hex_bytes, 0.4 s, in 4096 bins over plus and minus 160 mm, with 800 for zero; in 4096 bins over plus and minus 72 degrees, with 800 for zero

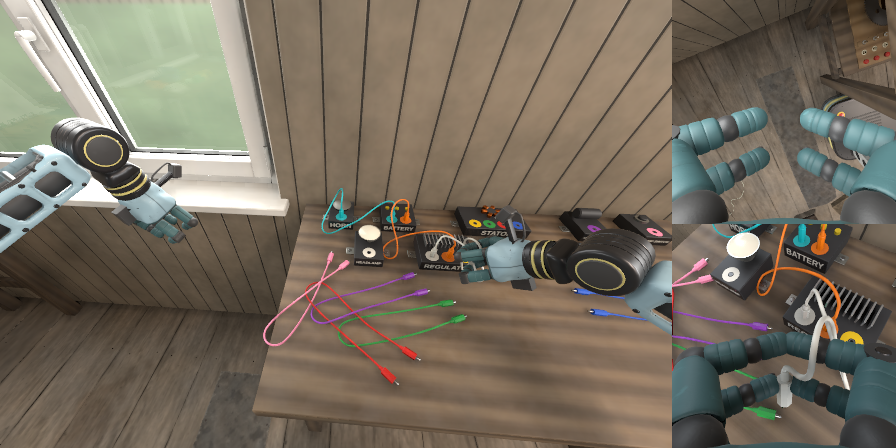R 260 406 339, -41 69 60, 86 7 50, 0, tips 19 -2 108, 19 6 108, -19 11 106, -19 -11 106. L -339 382 382, 7 99 16, 91 0 -41, 21, tips 19 19 109, 19 -19 109, -19 -19 109, -19 19 109. Base. Camera 528, 0 68 74, 100 0 0

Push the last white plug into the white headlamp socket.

B135ABAFB825A40795FFF8008008008008008008008008008008008007FF7FC802800800800CF0800800800800800800800800800800800800800800800
